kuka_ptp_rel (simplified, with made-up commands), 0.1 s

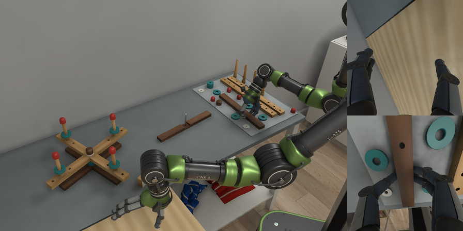R joints 31 -10 104 39 -86 101, 403 -333 24, 0 0 -100, -67 -74 0, 32, tips 0 -25 145, 12 25 146, -12 25 146. L joints 23 34 68 0 -110 0, 673 472 152, 49 20 -85, -78 -33 -53, 126, tips 0 75 145, 12 -74 147, -12 -74 147. Torso joints 673. Base. Camera 398 1017 1033, 22 -76 -62, -96 -29 1

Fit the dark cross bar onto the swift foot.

R: GRIP(28.8)
R: SET_thumb({thumb_x 0.0, thumb_y -4.6, thumb_z 0.0})
R: SET_index({index_x 0.0, index_y 4.2, index_z 0.2})
R: SET_middle({middle_x 0.0, middle_y 4.2, middle_z 0.2})
